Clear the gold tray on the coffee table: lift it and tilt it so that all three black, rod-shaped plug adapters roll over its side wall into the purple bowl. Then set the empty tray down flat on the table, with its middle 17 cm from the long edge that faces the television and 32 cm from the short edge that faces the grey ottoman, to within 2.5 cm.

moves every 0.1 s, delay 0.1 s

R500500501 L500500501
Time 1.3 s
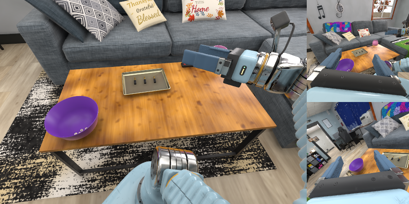C550 R523553334417509555555532577094e530549235 L426545262531512594592521467094e437565139

R499504503501499499500 L500500501
R496510508501498497500
R492521518503495494500
R489532525505493490494
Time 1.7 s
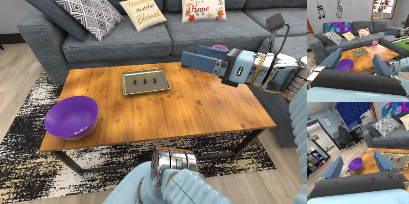C550 R522555335416510554554529579094e531549236 L426545262532511594592521467094e437565139

R486541530506491488500
R485545532507490486486
R484548534507489486500
R484548534507489485485
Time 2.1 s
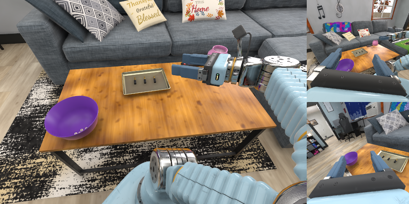C550 R517571347412520544547513587074e541545246 L426545262532511594592521467094e437565139

R484548534507490485500
R485547534508490485484
R485548535508490486500
R485548535508490486484
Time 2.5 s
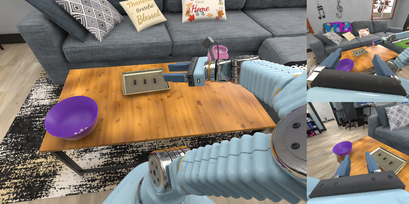C550 R510590360412533533534496594045e549540266 L426545262532511594592521467094e437565139

R486548535507490485500
R486548535507490485489
R486548535507490485500
R486549536508490485497
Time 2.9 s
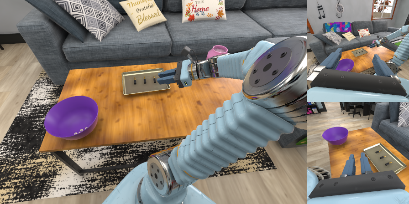C550 R505608373415547524517481597020e548538290 L426545261531511594592521467094e437565139

R487549536508490485500
R487549536508490485500
R488547535508490486500
R488545534507491487500
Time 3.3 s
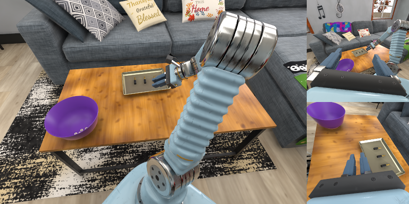C550 R499627386423561518498469595017e535538315 L426545261531511594592521467094e437565139

R491537528506493489500
R493527521505495492500
R497515513503497495500
R499507507
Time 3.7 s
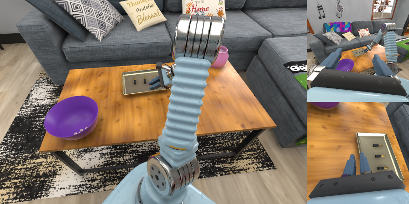C550 R496640395430569515484463592017e523544331 L426545261531511594592521467094e437565138

hold
hold
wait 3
R500501502
hold
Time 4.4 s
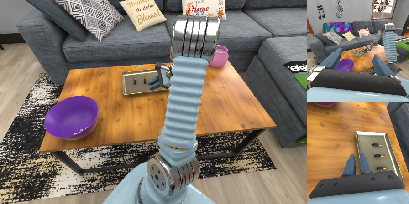C550 R495641396431570516483463591017e522545333 L426545261531511594592521467094e437565138

hold
hold
R498506503
R495512505
R491520508
